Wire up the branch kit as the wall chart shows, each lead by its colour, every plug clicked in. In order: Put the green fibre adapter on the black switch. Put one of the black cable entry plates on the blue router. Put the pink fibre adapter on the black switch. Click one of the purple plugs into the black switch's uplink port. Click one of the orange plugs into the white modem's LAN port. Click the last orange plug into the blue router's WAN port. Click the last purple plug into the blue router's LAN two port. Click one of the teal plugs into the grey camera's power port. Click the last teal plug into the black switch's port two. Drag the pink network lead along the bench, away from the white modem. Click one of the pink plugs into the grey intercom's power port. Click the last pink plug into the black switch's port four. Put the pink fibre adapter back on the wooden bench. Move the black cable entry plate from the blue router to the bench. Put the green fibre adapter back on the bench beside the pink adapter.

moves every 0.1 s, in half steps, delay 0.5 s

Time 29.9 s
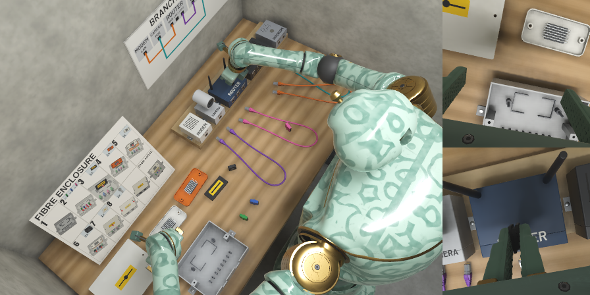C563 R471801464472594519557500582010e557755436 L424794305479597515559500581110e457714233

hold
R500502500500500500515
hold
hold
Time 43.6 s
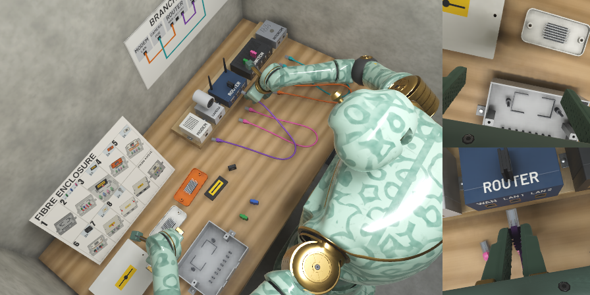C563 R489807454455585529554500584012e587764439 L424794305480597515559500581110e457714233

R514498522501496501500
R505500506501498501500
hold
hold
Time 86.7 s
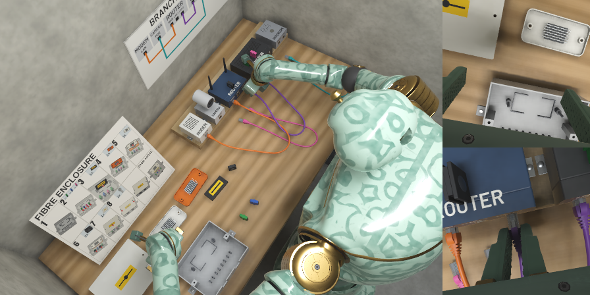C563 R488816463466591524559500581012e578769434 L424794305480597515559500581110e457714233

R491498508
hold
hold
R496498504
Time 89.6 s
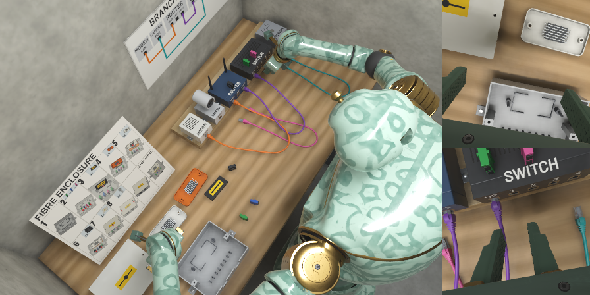C563 R511805480466591525561500580029e596761441 L424794305480597515559500581110e457714233

R511536509
R503518500
hold
R501498499
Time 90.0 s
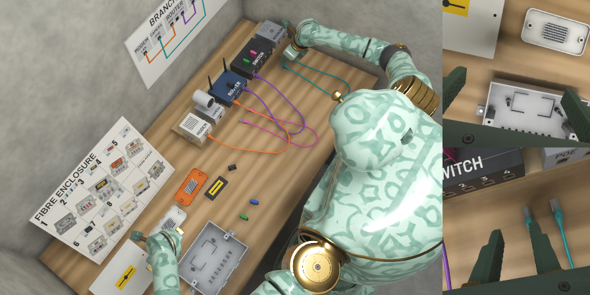C563 R527810494467591526562501578030e606757442 L424794305479597515559500581110e457714233

hold
R499506501500498500500
R494520503500492500500
R491530502500492500500
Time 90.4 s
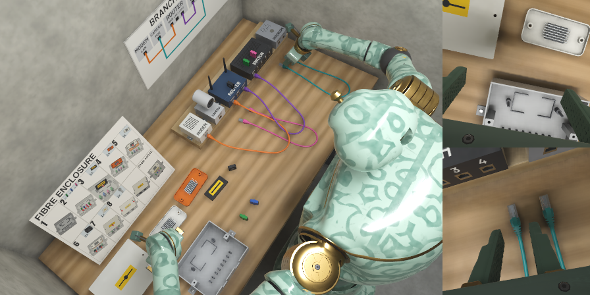C563 R529817496467591526562500578030e607759441 L424794305480597515559500581110e457714233

R491534502500494500500
R493534504
R494532505
R496522504
R499510501
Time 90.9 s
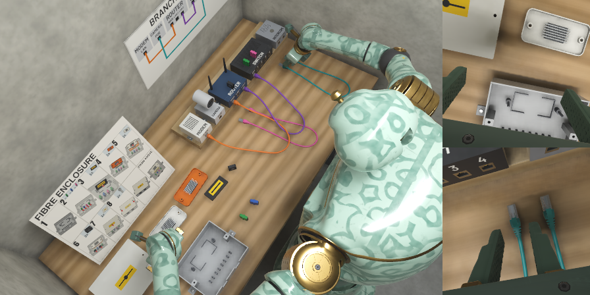C563 R528819496466591525560500580030e606760441 L424794305479597515559500581110e457714233

hold
hold
R501498499500500500470
hold
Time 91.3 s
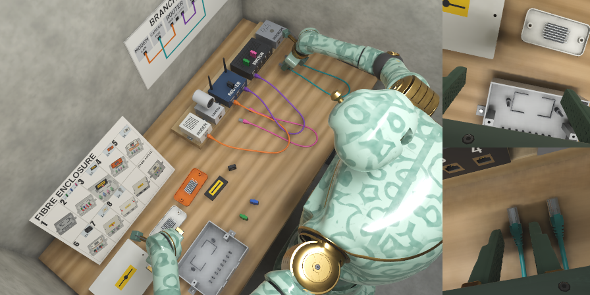C563 R527826497466591524558500581030e601763439 L424794305479597515559500581110e457714233

hold
hold
R500500500
hold
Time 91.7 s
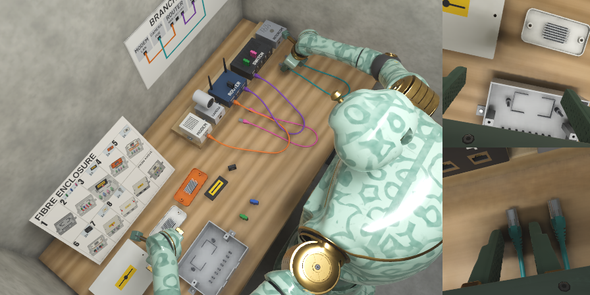C563 R526828497466591524558500581030e600763439 L424794305479597515559500581110e457714233

hold
R495482494500500503500
R491460487
R486438481503498503500
R476426470503496503500
R462432454503494503500
R447448440503494506500
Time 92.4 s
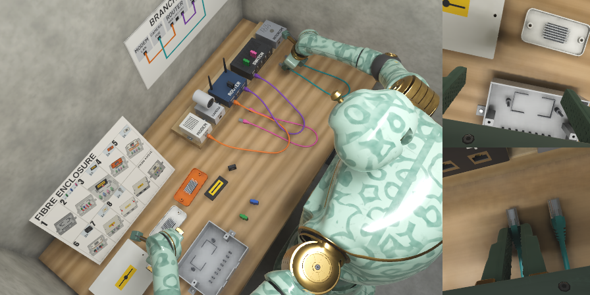C563 R526828497466591524558500581012e601763439 L424794305479597515559500581110e457714233

R439470429503494506500
R436486423503494506500
R435492421504494507500
R435494421504496507500
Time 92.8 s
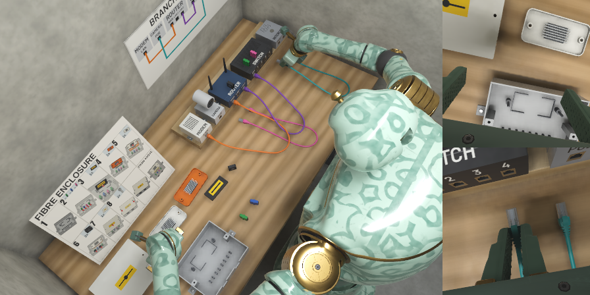C563 R523816493463590525557500582012e605760441 L424794305479597515559500581110e457714233

R435494421503496506500
R434494423503494506500
R436494423503494506500
R436494423503494506500
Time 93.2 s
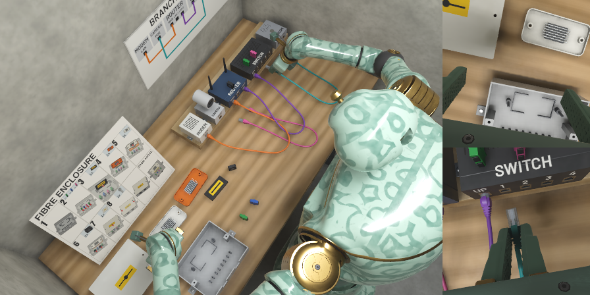C563 R510808478459588525553500585012e602762440 L424794305479597515559500581110e457714233

R435494421503494506500
R435494421504494507500
R438494424504494507500
R442494429503496506500
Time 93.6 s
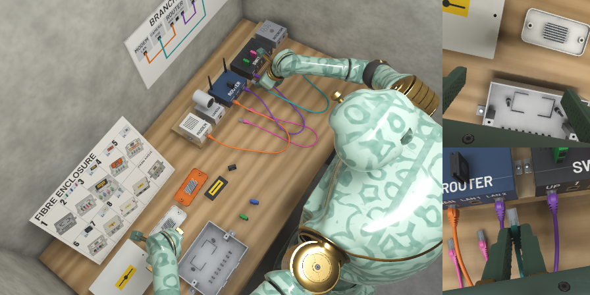C563 R496807461454585526550500587012e593768436 L424794305479597515559500581110e457714233

R454494442501496504500
R468496459
R486498481
hold
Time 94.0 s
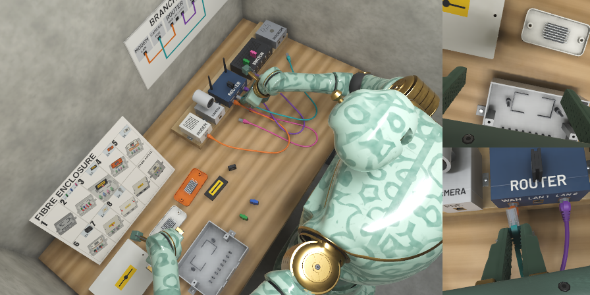C563 R482806444449582526546500589012e581774429 L424794305479597515559500581110e457714233

hold
hold
hold
R499514499
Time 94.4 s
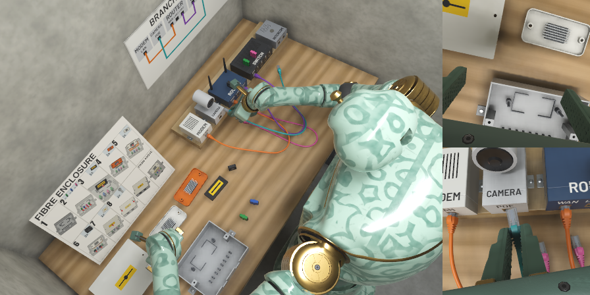C563 R471805431446580526543500590012e572776423 L424794305479597515559500581110e457714233

R496530496
R493544493500498500500
R492548494
R490538498
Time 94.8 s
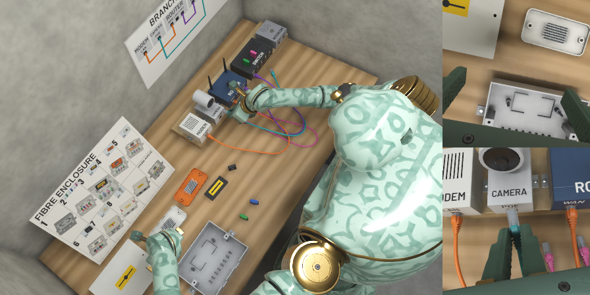C563 R471805431446580525543501590012e571777423 L424794305479597515559500581110e457714233

R490524504
R491510508
R493502507
R496500504
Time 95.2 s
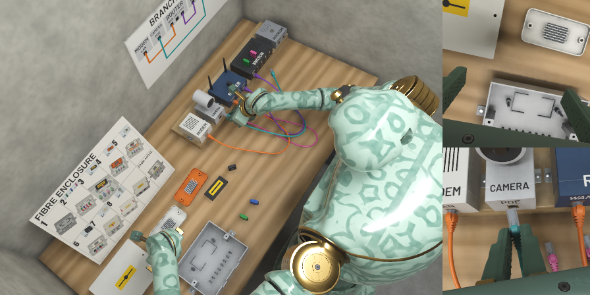C563 R470811430446580525543500590012e571778421 L424794305479597515559500581110e457714233

R500502503
R501502504
R501502504
R500502503
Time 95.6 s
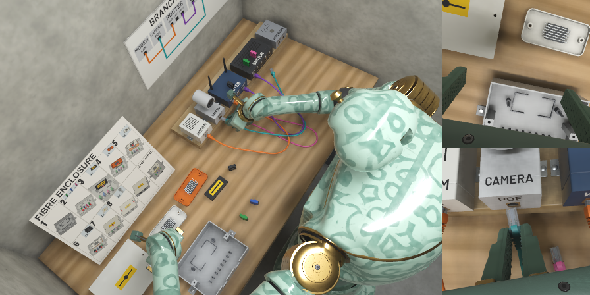C563 R468817431446580525543500590012e570778420 L424794305479597515559500581110e457714233

R500502503500500497500
R499500501495510488500
R497496500490520480500
R494494500487522477500
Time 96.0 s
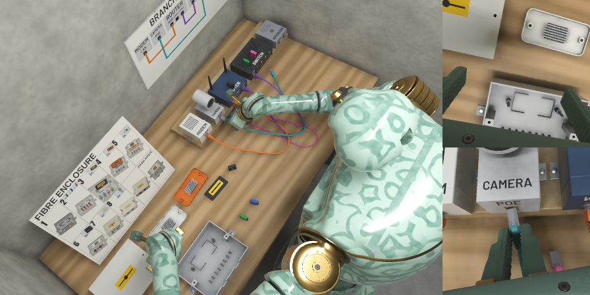C563 R467818431446580525543500590012e570778420 L424794305479597515559500581110e457714233

R493494498486522478500
R496494498491514487500
hold
hold
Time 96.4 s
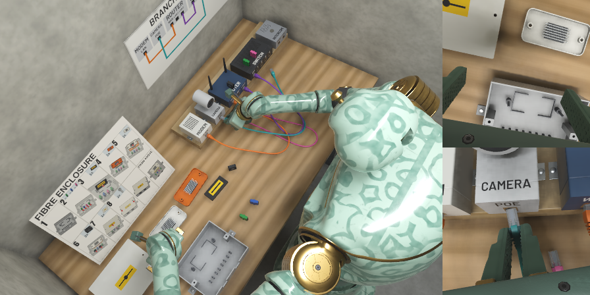C563 R467817432449582525545500589012e567777419 L424794305479597515559500581110e457714233

R500500500500500500500
R500500500
hold
R497498503
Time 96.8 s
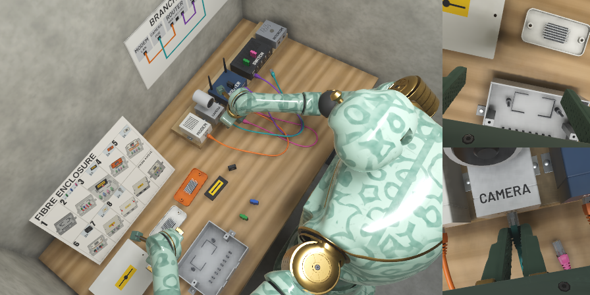C563 R466816431466591524557500582012e557775416 L424794305480597515559500581110e457714233

R493498507
R488498508
R488500508
R491500508
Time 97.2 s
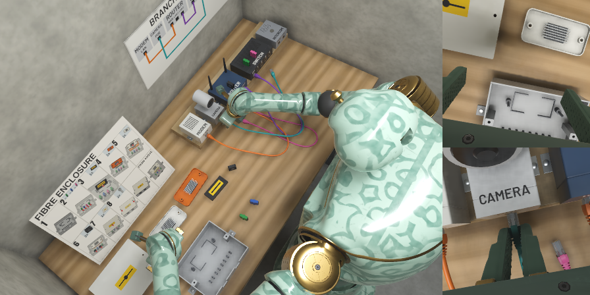C563 R466816431466591524557500582012e557775416 L424794305479597515559500581110e457714233

R488500511
hold
hold
R495500507
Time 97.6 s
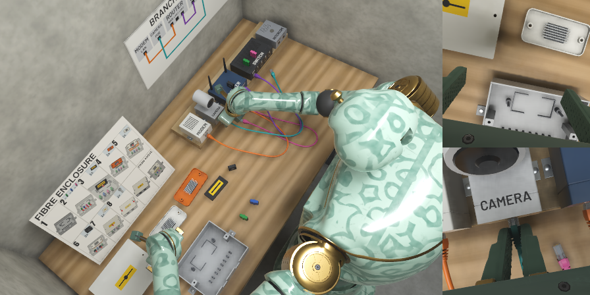C563 R464816432466591524557500582012e555774416 L424794305479597515559500581110e457714233

R500500503
R504500499
R507500496
R507500496
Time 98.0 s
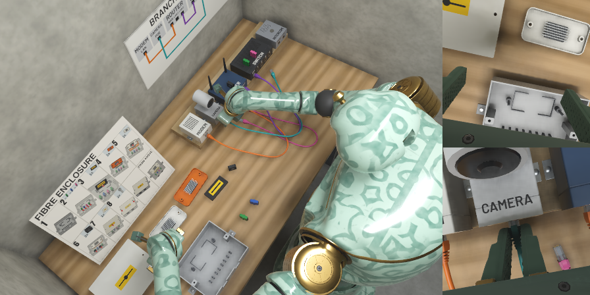C563 R464816432467592523557500582012e554773416 L424794305479597515559500581110e458714233

hold
hold
R507500496500500497515
hold
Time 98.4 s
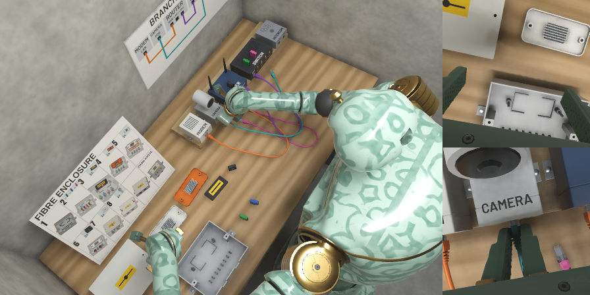C563 R464816432466591523557500582012e555774416 L424794305480597515559500581110e457714233

R503498497500500500500
hold
R503490497
R509472495
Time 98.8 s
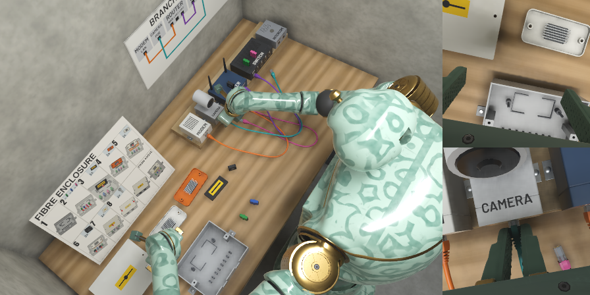C563 R464816432465591524557500582018e556774416 L423794305480597515559500581110e457714233

R521454500500504500500
R536444513500508500500
R552454537500516500500
R562480563500524500500e542504526
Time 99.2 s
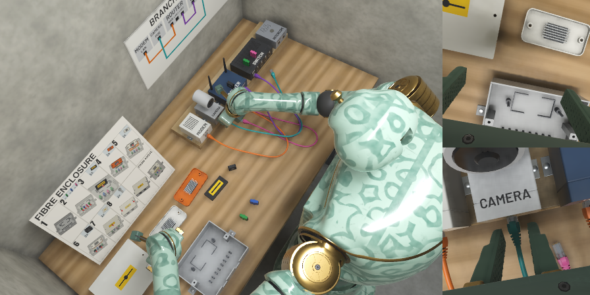C563 R465816432466591524557500582027e556774415 L424794305480597515559500581110e457714233

R569496580500528500500
R570500585500530500500
R569502583500530500500
R569502583501530499500
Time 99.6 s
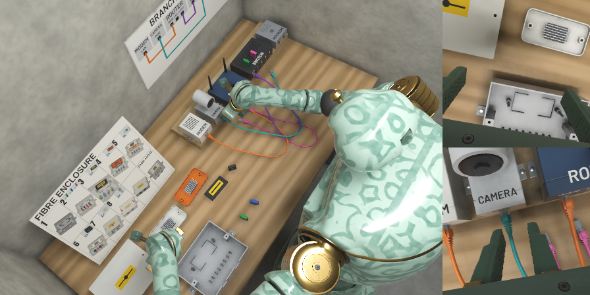C563 R471806433467591525561500580027e558775416 L424794305480597515559500581110e457714233

R570500582501530499503
R570500582500530500500
R569500580500528500500e540488526
R569500583501528499500
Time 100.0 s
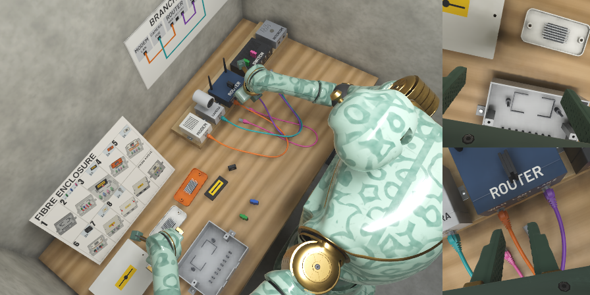C563 R485805450472591531576501565027e568776422 L424794305480597515559500581110e457714233

R564514577503526500500
R553538560501520501500
R539550540500512500500
R521548524
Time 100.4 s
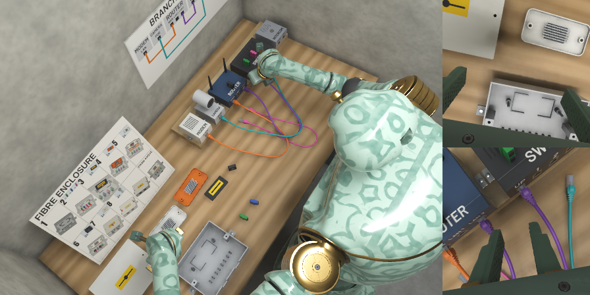C563 R500805468480591537588501547030e577775426 L424794305480597515559500581110e457714233

R509534510
hold
R501502499
hold
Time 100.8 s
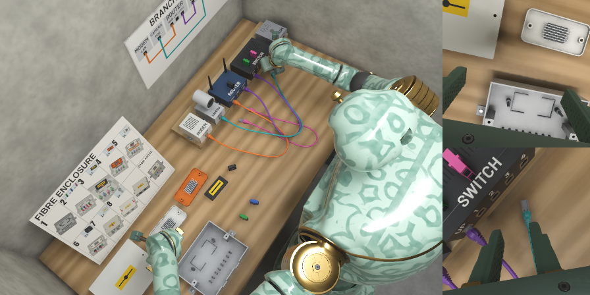C563 R513811483487591540595501531030e585773430 L424794305479597515559500581110e458715233

hold
R498514504
R498530507
R497536508
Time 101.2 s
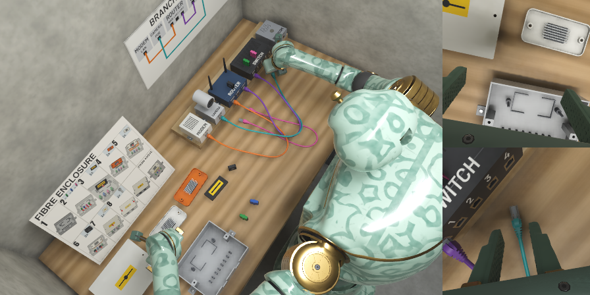C563 R515817485487591540595500530030e586774430 L424794305479597515559500581110e458715233

R497536508
R498534507
R500526506
R498514504
hold
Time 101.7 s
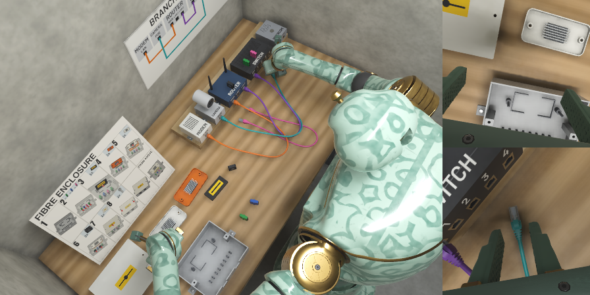C563 R514820486487591540595500530030e586774430 L424794305479597515559500581110e457715233

hold
R500502500500500500470
hold
hold
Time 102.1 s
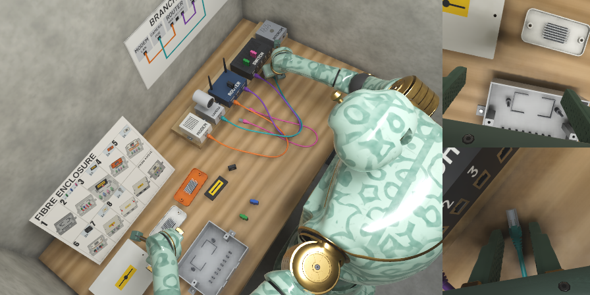C563 R514828488487591540595500530030e584774429 L424794305479597515559500581110e457715233

hold
hold
hold
R504480499
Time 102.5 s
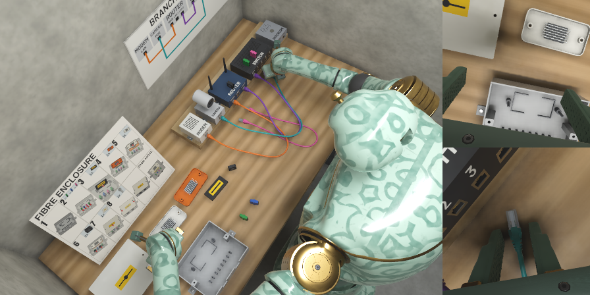C563 R513828488487591540595501530016e584774429 L424794305479597515559500581110e457714233

R506456497500498500500
R504430499501492501500
R503412500504484502500
R501404501507474502500e528474526
R498406504507466502500
R497412505507464505500
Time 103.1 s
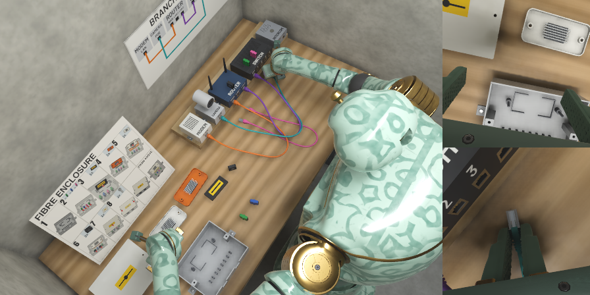C563 R514827488487591540595500530012e584774429 L424794305480597515559500581110e457715233

R496418504507464505500
R496440504507464505500
R496468504505464506500
R497502503507462507500
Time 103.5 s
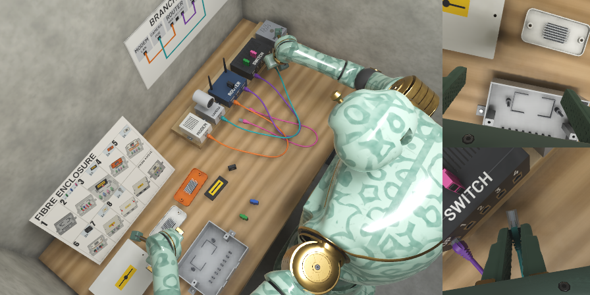C563 R514809488481589541591500541012e589771433 L424794305480597515559500581110e457714233

R499528501507462507500
R500548500505464506500
R500560497504468507500
R500552497503474506500
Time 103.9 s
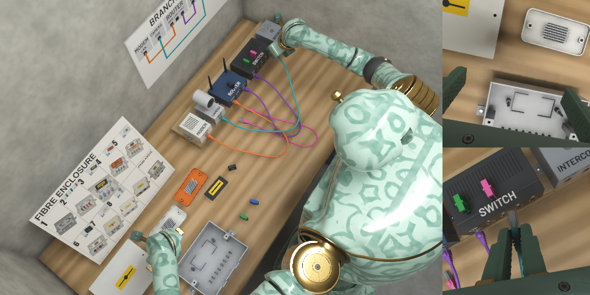C563 R513792489467586539577500564012e595765438 L424794305480597515559500581110e457714233

R501538499504480504500
R500518500
hold
hold
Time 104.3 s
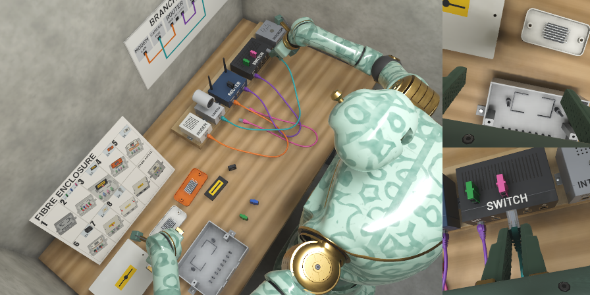C563 R513797489453582531556500583012e602765438 L424794305479597515559500581110e457714233

hold
R500512497
R496528496500498497500
R493542495
